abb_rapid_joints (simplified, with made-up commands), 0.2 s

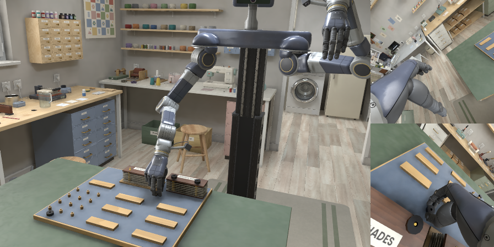R joints 47 37 -78 70 22 -46 24, 576 -210 861, 0 0 -100, 100 6 0, 16, tips 16 31 124, 24 60 125, 6 63 125, -10 41 58, -21 39 53. L joints 60 100 -33 91 80 -115 26, 443 324 1412, 0 0 -100, -100 0 0, 96, tips 15 12 123, 21 -106 124, 4 -106 125, -13 -107 122, -28 -104 102. Torso joints 717. Base. Camera 1597 274 1482, -90 -34 -29, -36 93 3
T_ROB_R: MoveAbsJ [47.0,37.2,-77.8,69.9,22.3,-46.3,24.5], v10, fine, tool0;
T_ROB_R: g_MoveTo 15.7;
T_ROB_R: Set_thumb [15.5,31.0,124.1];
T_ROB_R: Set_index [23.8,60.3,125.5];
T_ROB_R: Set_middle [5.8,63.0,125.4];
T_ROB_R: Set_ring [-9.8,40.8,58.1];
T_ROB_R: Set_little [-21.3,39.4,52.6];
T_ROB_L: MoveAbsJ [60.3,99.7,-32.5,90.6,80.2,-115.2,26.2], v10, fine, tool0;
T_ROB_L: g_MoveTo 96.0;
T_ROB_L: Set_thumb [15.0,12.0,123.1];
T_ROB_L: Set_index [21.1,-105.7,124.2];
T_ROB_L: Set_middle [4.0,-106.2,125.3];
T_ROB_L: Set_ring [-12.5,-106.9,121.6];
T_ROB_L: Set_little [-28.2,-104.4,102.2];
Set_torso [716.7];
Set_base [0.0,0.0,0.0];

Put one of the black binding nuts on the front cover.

T_ROB_R: MoveAbsJ [47.7,38.0,-77.3,72.7,22.9,-49.2,24.3], v100, fine, tool0;
T_ROB_R: g_MoveTo 1.2;
T_ROB_R: Set_thumb [16.5,46.0,120.1];
T_ROB_R: Set_index [22.3,53.3,123.4];
T_ROB_R: Set_middle [5.6,55.4,122.5];
T_ROB_R: Set_ring [-9.8,41.8,56.1];
T_ROB_R: Set_little [-21.1,40.2,51.9];
